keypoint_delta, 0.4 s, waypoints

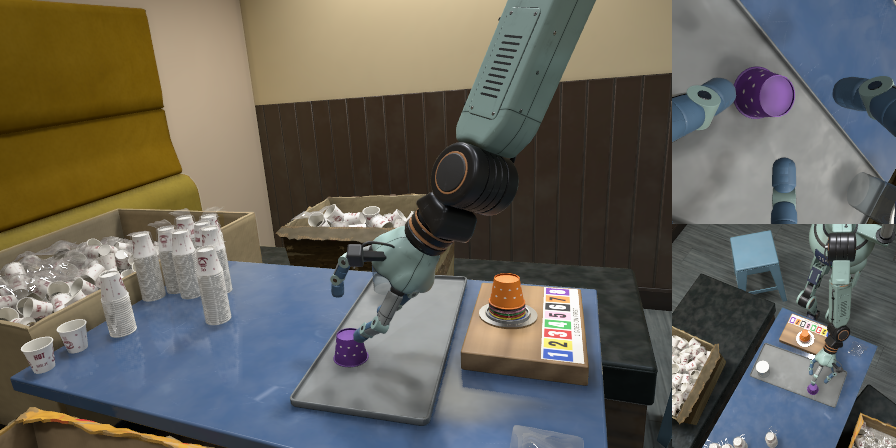R 4 330 651, -56 76 32, 9 -32 94, 69, tips 0 -42 147, 37 21 147, -36 21 147. Camera 419, -3 29 96, 99 10 0

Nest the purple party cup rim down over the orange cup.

R495507503497497506497499497i500500500m500501500
